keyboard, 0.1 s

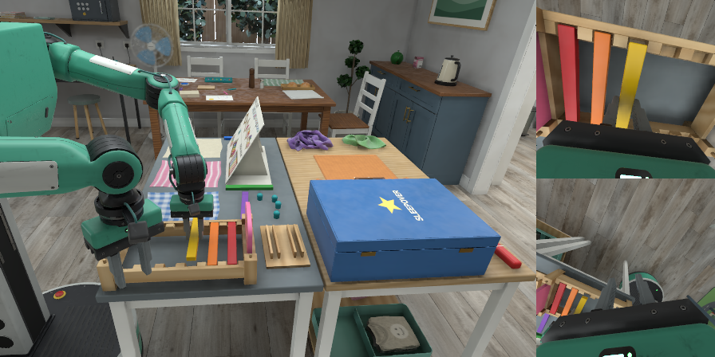R -216 428 443, 0 100 -1, -70 -1 -71, 36. L -186 601 781, 0 100 1, -100 0 -10, 24. Base. Camera 688, 2 47 88, 100 -4 0

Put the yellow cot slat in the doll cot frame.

L> a1 f1 s2 x24
